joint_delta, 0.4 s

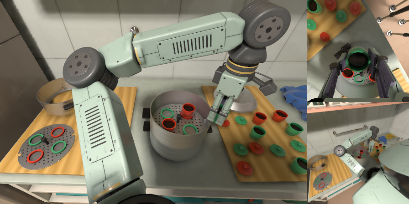R joints -22 108 63 116 62 104 33, 513 -247 232, 0 -1 -100, -71 70 -1, 49. Torso joints 606. Base. Camera 237 -10 560, 72 -9 -69, -12 -99 0

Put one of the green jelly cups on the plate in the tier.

R384473530561526470593494
